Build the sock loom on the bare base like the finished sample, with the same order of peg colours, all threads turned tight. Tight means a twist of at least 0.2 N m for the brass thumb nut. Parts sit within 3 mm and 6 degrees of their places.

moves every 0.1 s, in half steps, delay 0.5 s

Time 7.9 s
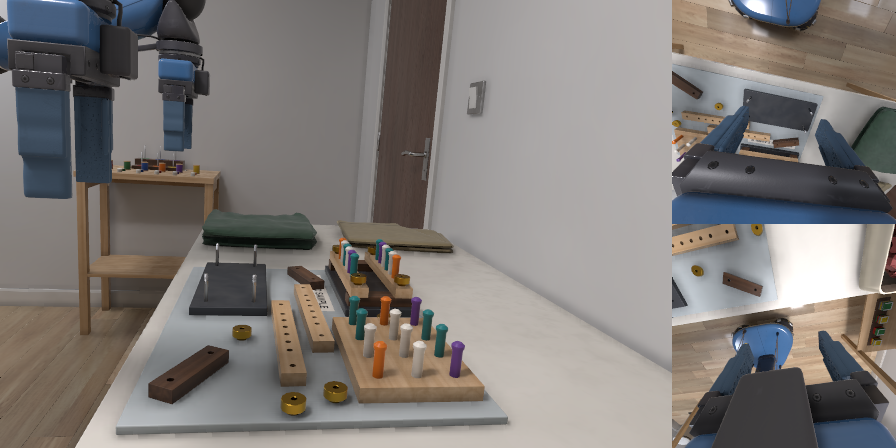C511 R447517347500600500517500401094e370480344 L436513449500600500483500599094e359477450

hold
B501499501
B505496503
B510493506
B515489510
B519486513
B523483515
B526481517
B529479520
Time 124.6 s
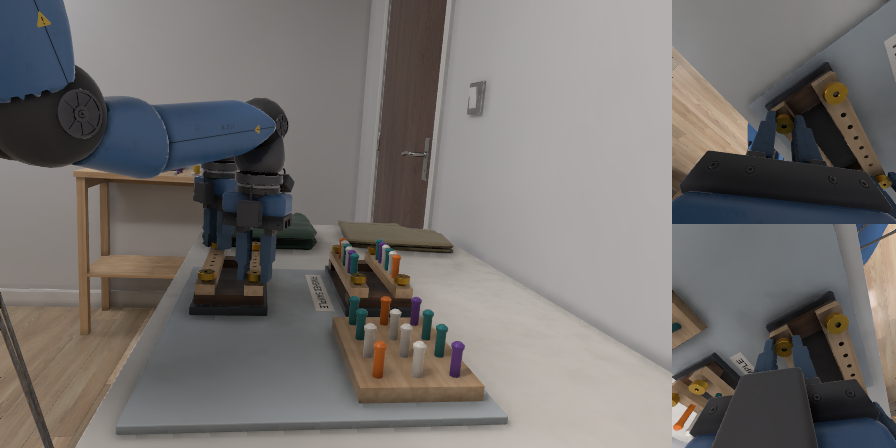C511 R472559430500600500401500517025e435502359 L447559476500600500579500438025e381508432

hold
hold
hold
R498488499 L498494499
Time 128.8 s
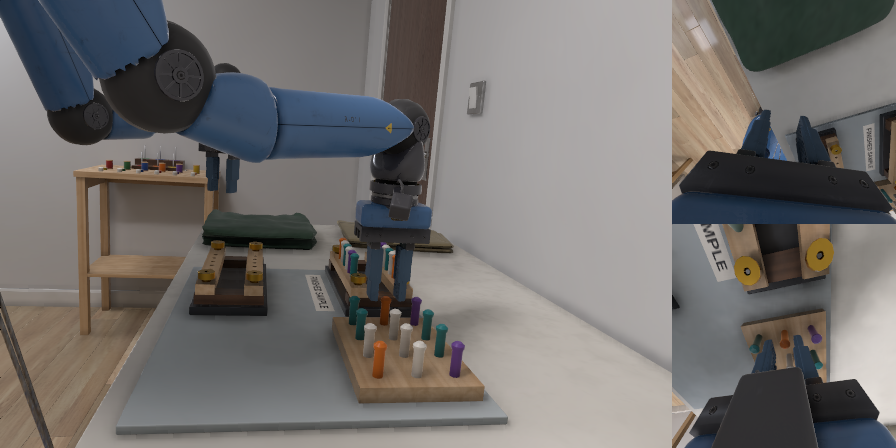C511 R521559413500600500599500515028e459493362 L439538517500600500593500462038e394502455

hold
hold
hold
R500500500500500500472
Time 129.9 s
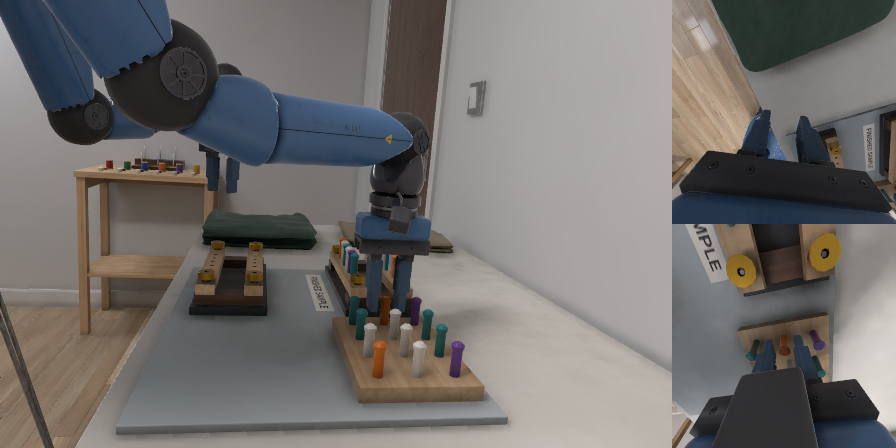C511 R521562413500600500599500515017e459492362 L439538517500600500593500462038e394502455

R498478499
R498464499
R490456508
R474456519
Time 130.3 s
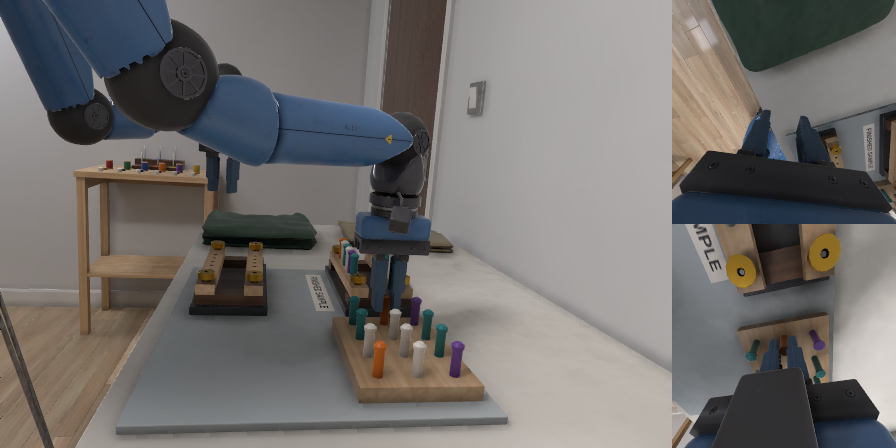C511 R521561413500600500599500515013e459492362 L439538517500600500593500462038e394502455

R450462535
R423472556
R407482567
R401490573
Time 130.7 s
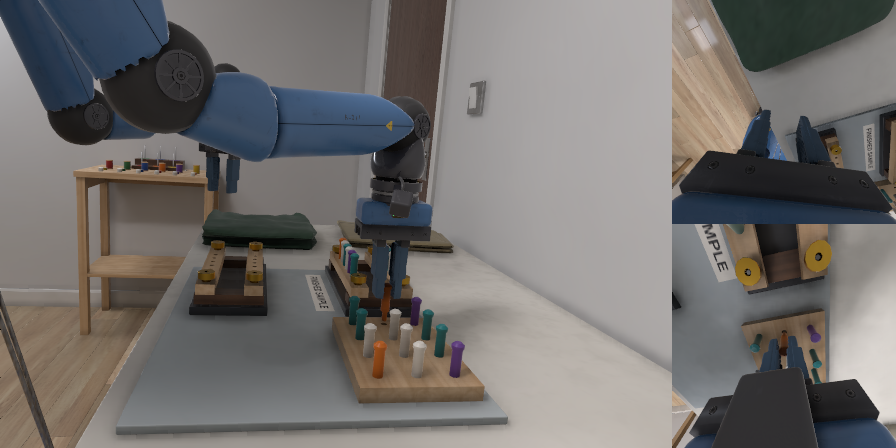C511 R521556413500600500599500515013e459493362 L439538517500600500593500462038e394502455

R400496575
R400500575
R399500572
R399498572
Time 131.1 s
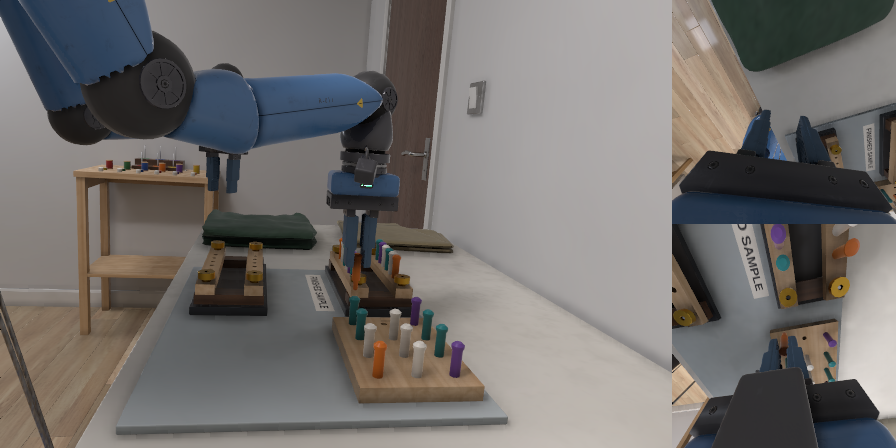C511 R507548423501600500599499515013e454495364 L440538517500600500593500462038e394502455

R400498575
R400500575
R403500570
R412498563
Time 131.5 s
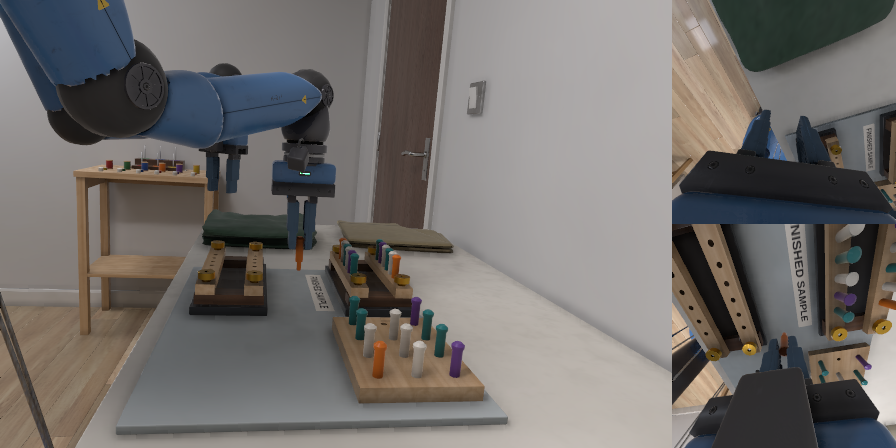C511 R485548439501600500599500515013e445495370 L439538517500600500593500462038e394502455

R428498552
R452498536
R474500519
R488500509
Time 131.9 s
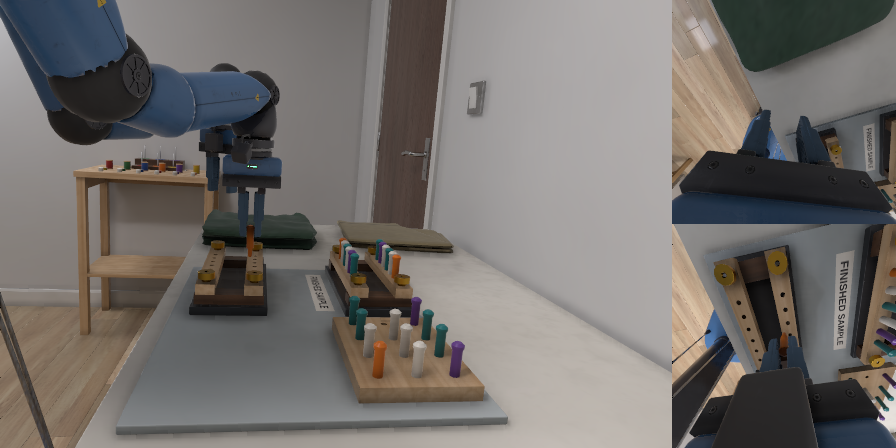C511 R463548456501600500599500515013e438492379 L439538517500600500593500462038e394502455

hold
hold
hold
hold
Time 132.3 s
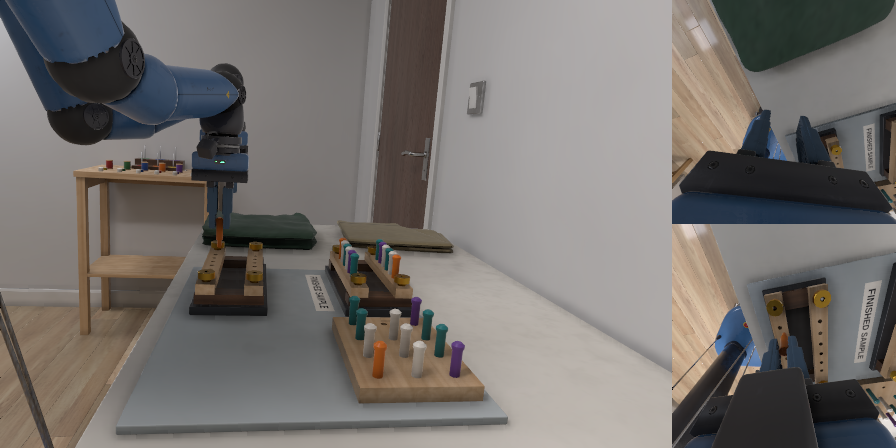C511 R449548466500600500599500515013e432486388 L439538517500600500593500462038e394502455

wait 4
R498506499
R498514499
R498518499
R500518500
R500518500
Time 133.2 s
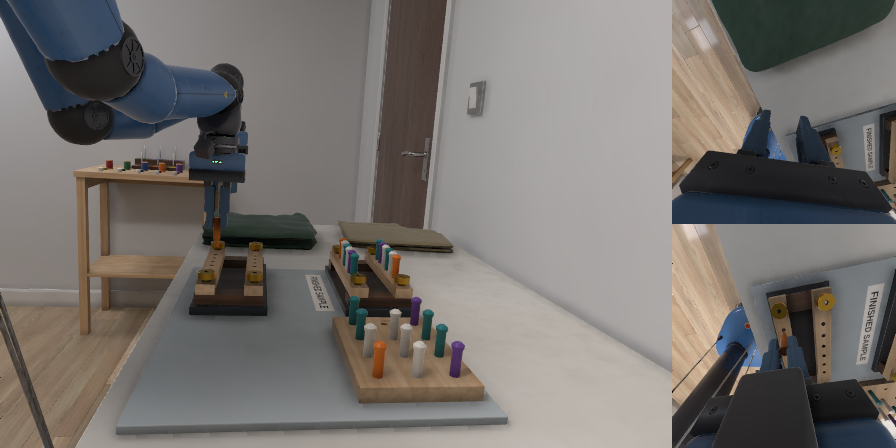C511 R448547467500600500599500515013e432486388 L439538517500600500593500462038e394502455

R500518500
R500514500
R500510500
hold
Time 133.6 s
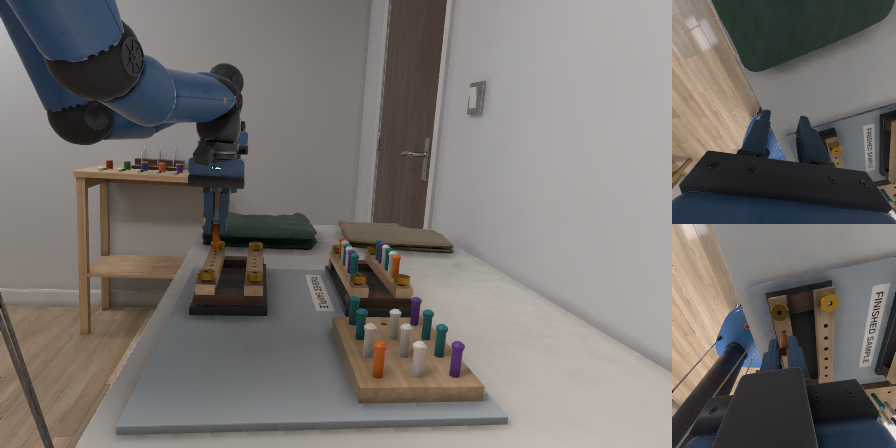C511 R448551467500600500599500515013e432486388 L439538517500600500593500462038e394502455

hold
R500500500
hold
R500500500500500500515
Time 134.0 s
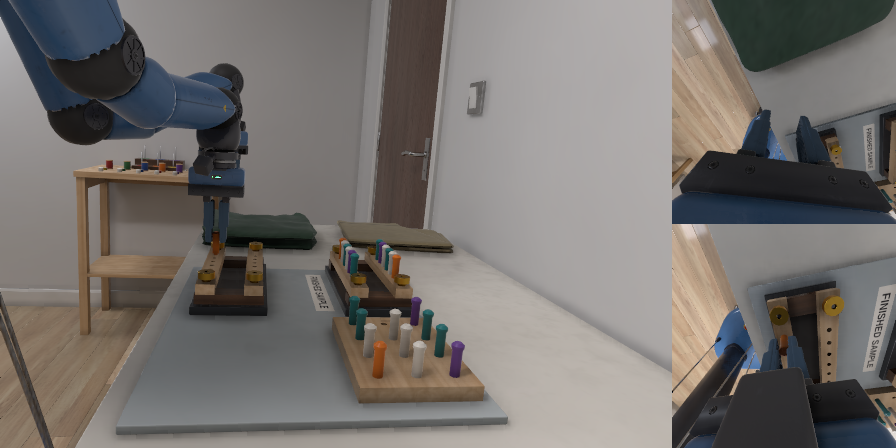C511 R448554467500600500599500515013e432485389 L439538517500600500593500462038e394502455

hold
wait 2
R498498499
R498490499
R500482500
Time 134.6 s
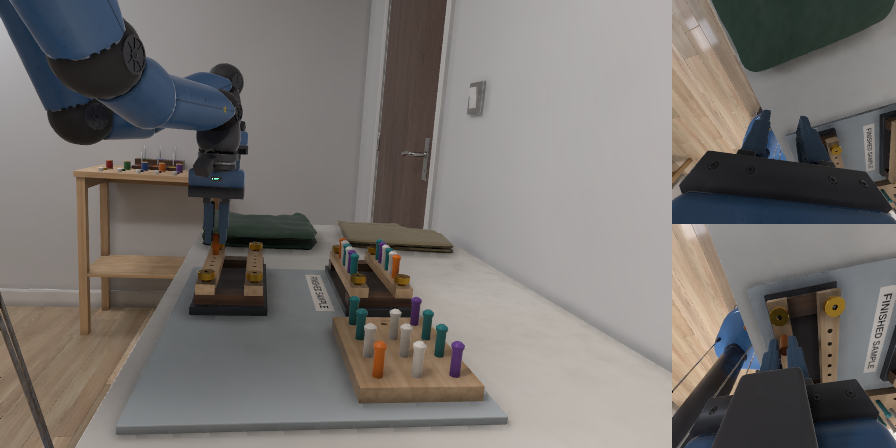C511 R448555467500600500599500515021e432485389 L439538517500600500593500462038e394502455

R501472498
R505466496
R520472482
R538482465
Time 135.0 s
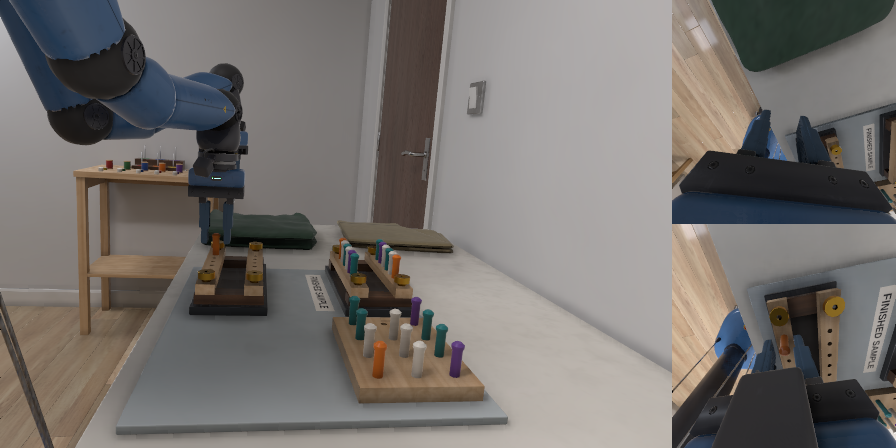C511 R448554467500600500599500515028e432485389 L439538517500600500593500462038e394502455

R561492443
R579498429
R588500422
R588500422
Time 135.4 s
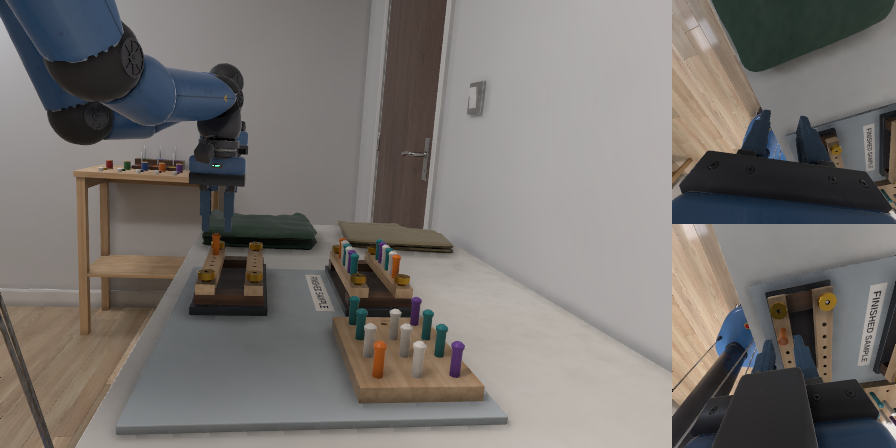C511 R449548466500600500599500515028e432486388 L439538517500600500593500462038e394502455

R588500422
R588500422
R586500421
R586500421
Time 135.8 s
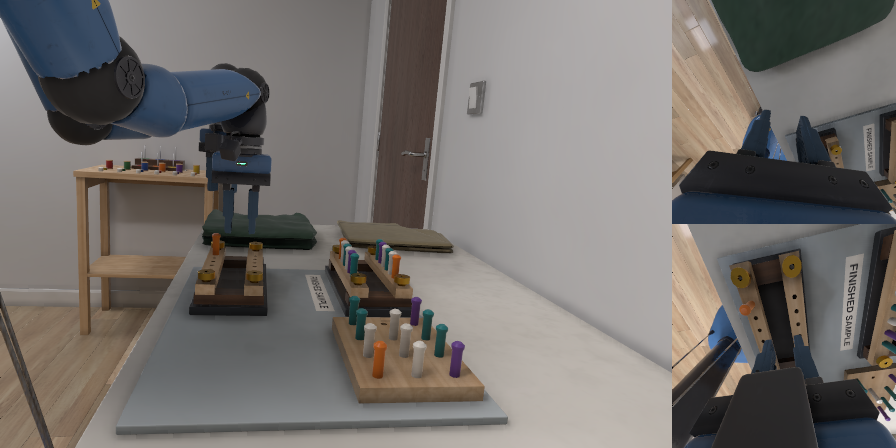C511 R466547450500600500599500515028e437494376 L439538517500600500593500462038e394502455

R588500422
R585500423
R573500435
R557504448
